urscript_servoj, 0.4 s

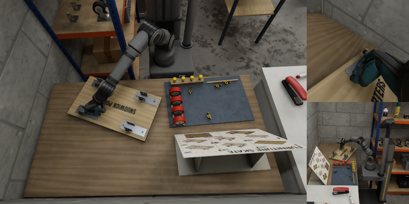R joints 24 33 -16 81 -26 38 83, 492 -385 43, 28 -3 -96, -10 -99 0, 4, tips 16 26 90, 15 49 92, 6 37 56. Torso joints 409. Base. Camera 842 -33 890, -44 -4 -90, 1 100 -5
servoj([0.4214, 0.5818, -0.2842, 1.4176, -0.4575, 0.6568, 1.4428])
rq_move(242)
set_thumb([0.016, 0.026, 0.090])
set_index([0.015, 0.049, 0.092])
set_middle([0.006, 0.037, 0.056])
set_torso([0.409])
set_base([0.000, 0.000, 0.0000])

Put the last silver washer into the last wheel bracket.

servoj([0.4186, 0.5962, -0.2846, 1.4065, -0.4570, 0.6569, 1.4482])
rq_move(255)
set_thumb([0.015, 0.029, 0.089])
set_index([0.015, 0.046, 0.090])
set_base([0.000, 0.000, 0.0001])
